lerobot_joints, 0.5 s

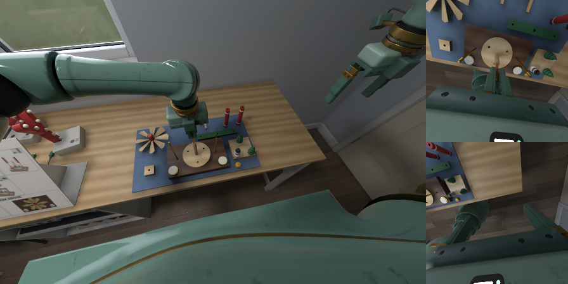R joints 54 85 -28 115 150 -140 84, 360 -442 347, -1 1 -100, 0 -100 -1, 110. L joints 99 12 -103 99 118 -93 114, 420 -1 206, 0 0 -100, 0 -100 0, 7. Torso joints 339. Base. Camera 133 -14 610, 51 -11 -85, -21 -98 0
{"right_j1.pos": 53.7, "right_j2.pos": 85.1, "right_j3.pos": -27.6, "right_j4.pos": 115.5, "right_j5.pos": 150.1, "right_j6.pos": -140.3, "right_j7.pos": 83.7, "right_grip.pos": 100, "left_j1.pos": 99.4, "left_j2.pos": 12.0, "left_j3.pos": -102.7, "left_j4.pos": 99.0, "left_j5.pos": 118.3, "left_j6.pos": -92.5, "left_j7.pos": 114.4, "left_grip.pos": 7, "t1.pos": 338.6, "forward.pos": 0.0, "left.pos": 0.0, "turn_left.pos": 0.0}

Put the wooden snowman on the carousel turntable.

{"right_j1.pos": 53.7, "right_j2.pos": 85.1, "right_j3.pos": -27.6, "right_j4.pos": 115.5, "right_j5.pos": 150.1, "right_j6.pos": -140.3, "right_j7.pos": 83.7, "right_grip.pos": 100, "left_j1.pos": 99.5, "left_j2.pos": 11.9, "left_j3.pos": -102.7, "left_j4.pos": 98.9, "left_j5.pos": 118.4, "left_j6.pos": -92.5, "left_j7.pos": 114.4, "left_grip.pos": 24, "t1.pos": 338.6, "forward.pos": 0.0, "left.pos": 0.0, "turn_left.pos": 0.0}
